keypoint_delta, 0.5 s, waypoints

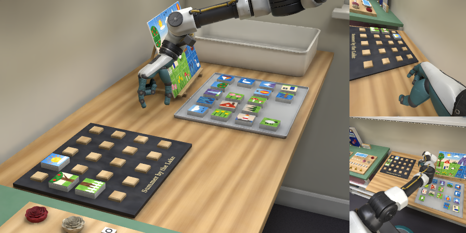R -38 618 1440, 10 96 -26, -93 0 -36, 35, tips 15 12 124, 15 82 125, 6 43 74, -10 40 66, -22 39 60. Base. Camera 686, 1 42 91, 100 -3 0

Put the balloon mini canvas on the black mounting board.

R502499501495500498504499501t500500500i500499500m500500500r500500499l500500500 B374499464
